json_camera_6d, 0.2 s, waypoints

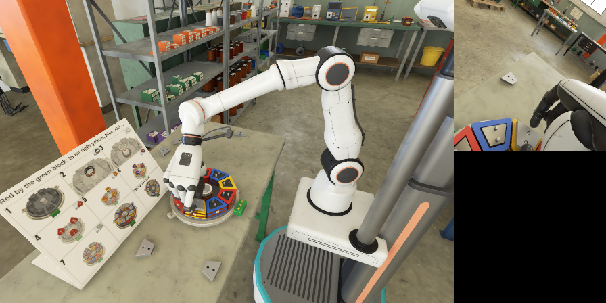R -101 169 796, 4 83 55, -24 55 -80, 20, tips 24 37 155, 25 92 156, 9 64 89, -14 61 80, -31 59 72. Base. Camera 660, 0 -81 -58
{"arm": {"position": [-0.101, 0.169, 0.796], "rotation": [0.969, 0.103, -0.225, -0.244, 0.546, -0.801], "gripper": 0.020, "thumb": [0.024, 0.037, 0.155], "index": [0.025, 0.092, 0.156], "middle": [0.009, 0.064, 0.089], "ring": [-0.014, 0.061, 0.080], "little": [-0.031, 0.059, 0.072]}, "base": [0.000, 0.000, 0.000]}

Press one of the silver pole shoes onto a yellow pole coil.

{"arm": {"position": [-0.106, 0.142, 0.797], "rotation": [0.960, 0.126, -0.250, -0.277, 0.548, -0.789], "gripper": 0.024, "thumb": [0.023, 0.034, 0.155], "index": [0.024, 0.097, 0.156], "middle": [0.009, 0.063, 0.091], "ring": [-0.015, 0.060, 0.080], "little": [-0.031, 0.058, 0.073]}, "base": [0.000, 0.000, 0.000]}
